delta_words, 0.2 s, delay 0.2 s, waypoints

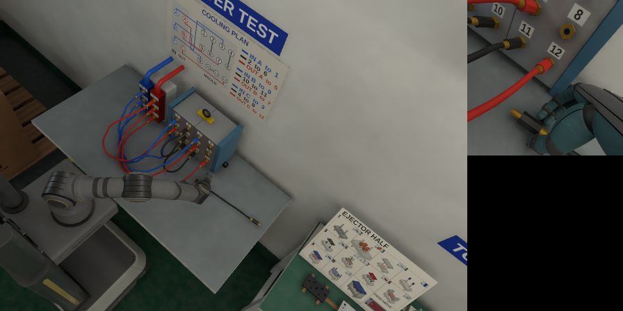R 120 1378 678, -18 96 21, 58 -7 81, 24, tips 12 21 105, 17 58 105, 3 58 105. Base. Camera 1392, 17 84 51, 98 -19 0

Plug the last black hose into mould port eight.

R right 0 tipaway 0 close 16t500508500i500492500m500491500 B500500500
